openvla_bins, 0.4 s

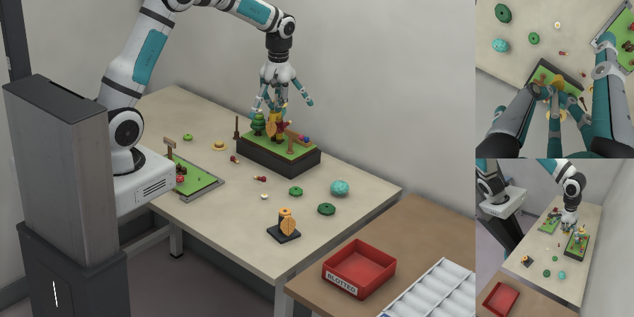R 114 -157 2077, -1 86 52, -45 -47 76, 3, tips 0 -10 146, 98 -32 141, 6 8 147, -5 7 147, -99 -32 141. Base. Camera 1176, 2 -86 -51

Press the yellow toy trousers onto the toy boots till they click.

52 124 125 130 38 73 22 128 128 128 128 128 128 128 128 128 128 128 128 135 130 131 128 128 128
